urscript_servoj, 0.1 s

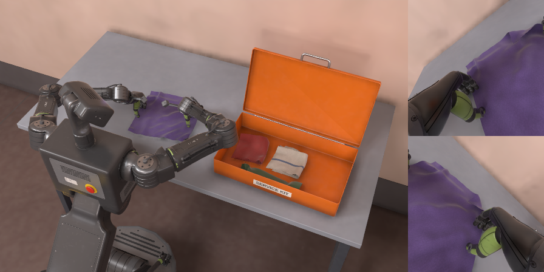R joints 93 39 -109 99 54 -51 68, 560 -134 16, 0 4 -100, 99 17 1, 45, tips 15 17 125, 21 76 125, 4 77 125, -12 77 122, -27 79 109. L joints 72 36 -82 106 39 -79 79, 528 109 16, 2 -5 -100, -100 -9 -1, 45, tips 14 -17 124, 21 -77 125, 4 -77 125, -12 -78 122, -28 -79 109. Torso joints 334. Base. Camera -785 -818 1562, 61 28 -74, 39 -92 -2
servoj([1.6214, 0.6799, -1.9050, 1.7236, 0.9490, -0.8855, 1.1844]) # right
rq_move(136) # right
set_thumb([0.015, 0.017, 0.125]) # right
set_index([0.021, 0.076, 0.125]) # right
set_middle([0.004, 0.077, 0.125]) # right
set_ring([-0.012, 0.077, 0.122]) # right
set_little([-0.027, 0.079, 0.109]) # right
servoj([1.2509, 0.6332, -1.4391, 1.8541, 0.6782, -1.3708, 1.3726]) # left
rq_move(136) # left
set_thumb([0.014, -0.017, 0.124]) # left
set_index([0.021, -0.077, 0.125]) # left
set_middle([0.004, -0.077, 0.125]) # left
set_ring([-0.012, -0.078, 0.122]) # left
set_little([-0.028, -0.079, 0.109]) # left
set_torso([0.334])
set_base([0.000, 0.000, 0.0000])

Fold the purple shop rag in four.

servoj([1.6306, 0.6858, -1.9009, 1.7280, 0.9624, -0.8913, 1.1750]) # right
rq_move(135) # right
set_thumb([0.015, 0.017, 0.124]) # right
set_index([0.021, 0.077, 0.125]) # right
set_middle([0.003, 0.078, 0.126]) # right
set_ring([-0.012, 0.078, 0.122]) # right
servoj([1.2575, 0.6332, -1.4342, 1.8592, 0.6839, -1.3810, 1.3705]) # left
rq_move(133) # left
set_thumb([0.014, -0.016, 0.125]) # left
set_index([0.021, -0.076, 0.125]) # left
set_middle([0.004, -0.078, 0.125]) # left
set_ring([-0.012, -0.078, 0.121]) # left
